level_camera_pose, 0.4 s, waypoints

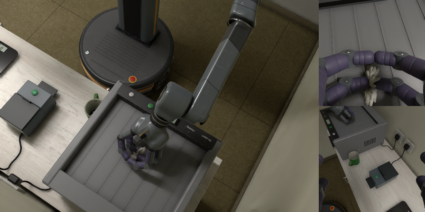R -438 744 679, 38 61 -69, -86 -3 -51, 151, tips 22 -87 176, 22 87 176, -22 87 176, -22 -87 176. L -21 1049 246, -43 79 -45, -72 0 69, 0, tips 22 11 157, 22 -6 157, -22 -12 157, -22 11 157. Camera 1273, 6 92 38, 100 -6 0
R391686420538561431414497449151t500500500i500500500m500500500r500500500 L495762312457579455428500569000t500500500i500500500m500500500r500500500

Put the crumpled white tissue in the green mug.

L494752314t500493499i500504498m500501499r500499499
